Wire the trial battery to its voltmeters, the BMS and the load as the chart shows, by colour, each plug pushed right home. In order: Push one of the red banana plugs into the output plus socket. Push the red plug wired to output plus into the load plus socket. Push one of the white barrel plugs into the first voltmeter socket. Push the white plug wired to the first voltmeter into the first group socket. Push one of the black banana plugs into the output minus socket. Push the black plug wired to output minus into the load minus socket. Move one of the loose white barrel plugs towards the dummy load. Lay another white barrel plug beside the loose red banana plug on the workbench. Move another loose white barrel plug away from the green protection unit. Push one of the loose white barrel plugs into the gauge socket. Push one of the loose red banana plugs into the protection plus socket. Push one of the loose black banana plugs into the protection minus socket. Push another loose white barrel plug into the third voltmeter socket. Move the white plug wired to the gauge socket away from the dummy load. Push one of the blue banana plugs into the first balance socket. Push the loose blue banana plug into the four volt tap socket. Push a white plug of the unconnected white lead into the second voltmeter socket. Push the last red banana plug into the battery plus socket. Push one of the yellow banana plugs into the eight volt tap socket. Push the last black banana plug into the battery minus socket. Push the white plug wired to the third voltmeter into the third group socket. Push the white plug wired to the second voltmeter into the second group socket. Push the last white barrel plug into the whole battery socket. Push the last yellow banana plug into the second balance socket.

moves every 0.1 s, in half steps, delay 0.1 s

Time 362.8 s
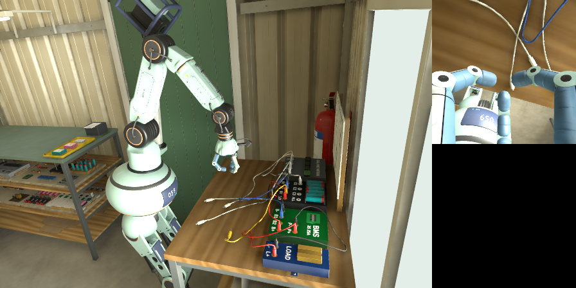C523 R498646519503600503447504415024t500480633i517510632m483510633e443519537

R418522491495542506500
R448522494497530505500
R474518497497520505500
R491510498
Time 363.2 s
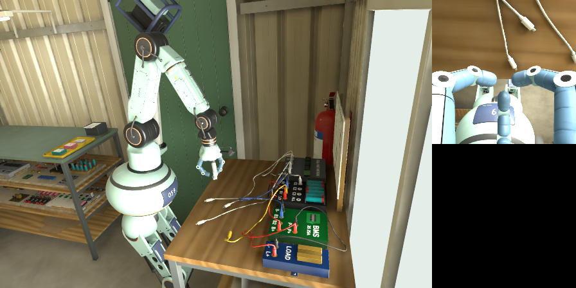C523 R482650517501600500426501433024t500480633i517510632m483510633e436516538

hold
R500500500500500500500
hold
R500504500
R500518500
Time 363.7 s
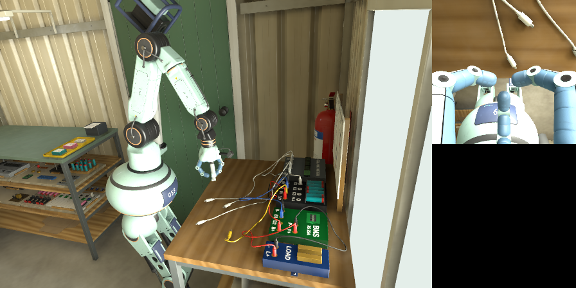C523 R482651517500600500424500435024t500480633i517510632m483510633e437517537

R502536499
R504558499
R503574497500502500500
R501576498
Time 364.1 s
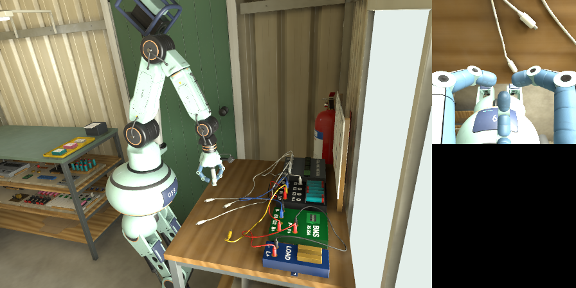C523 R482659517500600500424500435024t500480633i517510632m483510633e444520534

R502568499
R500558500
R500544500
R500528500
